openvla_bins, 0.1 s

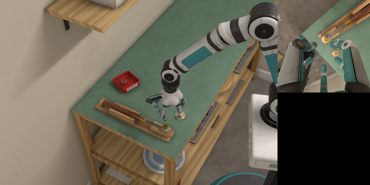R 140 86 1583, 5 68 73, 53 -64 56, 70, tips 0 -43 146, 41 -14 146, 25 34 146, -25 35 146, -40 -13 146. Base. Camera 1393, -5 -69 -73

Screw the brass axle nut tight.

done
